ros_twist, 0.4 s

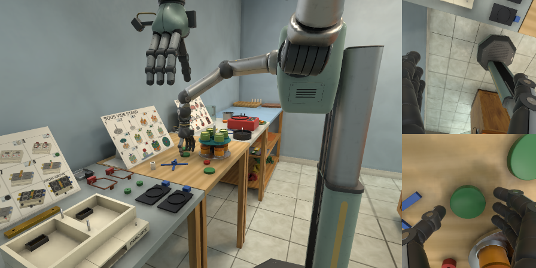R 612 -208 32, 0 1 -100, -17 -99 -1, 68, tips 0 -43 145, 23 42 147, 0 42 147, -23 41 147. L 367 424 461, 0 0 -100, 0 -100 0, 126, tips 0 76 145, 23 -74 147, 0 -74 147, -23 -74 147. Base. Camera 149 901 466, 30 -91 -27, -95 -31 -2

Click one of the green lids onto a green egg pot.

right_twist: {linear: {x: 0.000, y: 0.000, z: -0.033}, angular: {x: 0.00, y: 0.00, z: 0.00}}
right_gripper: {position: 0.067}
right_thumb: {thumb_x: 0.000, thumb_y: 0.000, thumb_z: 0.000}
right_index: {index_x: 0.000, index_y: 0.000, index_z: 0.000}
right_middle: {middle_x: 0.000, middle_y: 0.000, middle_z: 0.000}
right_ring: {ring_x: 0.000, ring_y: 0.000, ring_z: 0.000}
left_twist: {linear: {x: -0.001, y: 0.001, z: 0.000}, angular: {x: 0.00, y: 0.00, z: 0.00}}
left_gripper: {position: 0.126}
left_thumb: {thumb_x: 0.000, thumb_y: 0.000, thumb_z: 0.000}
left_index: {index_x: 0.000, index_y: 0.000, index_z: 0.000}
left_middle: {middle_x: 0.000, middle_y: 0.000, middle_z: 0.000}
left_ring: {ring_x: 0.000, ring_y: 0.000, ring_z: 0.000}
cmd_vel: {linear: {x: 0.000, y: 0.000}, angular: {z: 0.000}}
